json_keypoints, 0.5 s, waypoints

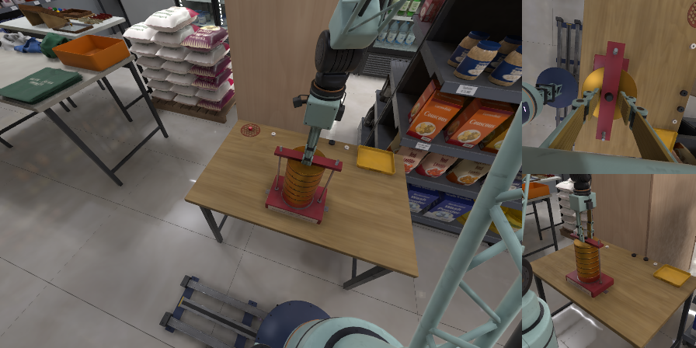R 581 238 334, 0 0 -100, 100 0 0, 49. Base. Camera 51 235 854, 58 21 -79, 34 -94 0
{"arm": {"points": [580.8, 237.2, 454.4, 546.2, 237.8, 334.3, 615.5, 237.8, 334.4]}, "base": [0.0, 0.0, 0.000]}

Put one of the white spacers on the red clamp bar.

{"arm": {"points": [626.8, 216.6, 509.6, 594.8, 217.2, 389.6, 658.9, 217.1, 389.6]}, "base": [0.1, 0.1, 0.000]}
